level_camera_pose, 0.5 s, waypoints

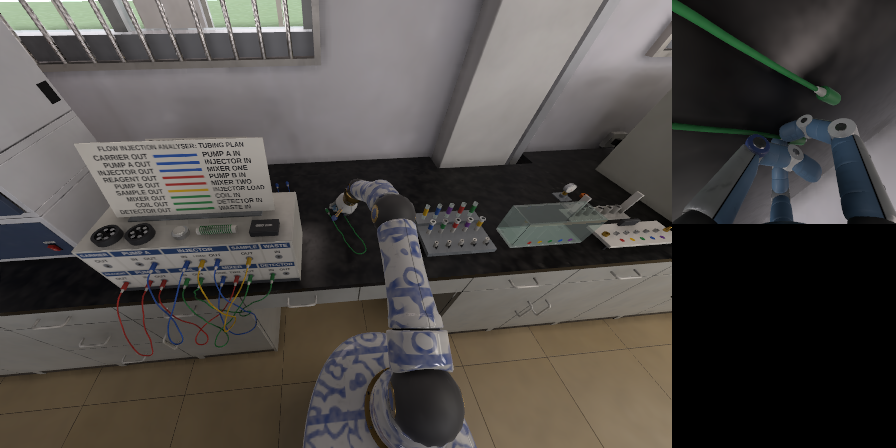R 20 748 778, -23 86 46, -37 -51 78, 14, tips 0 28 102, 7 0 129, -9 -1 129. Base. Head -5 47. Camera 747, 0 73 68, 100 0 0
R505687444477586546463449578014t500500500i500500500m500500500 B500500500 E500500

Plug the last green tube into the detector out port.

R505679443477586546463449578011t500500499i486499491m515500489
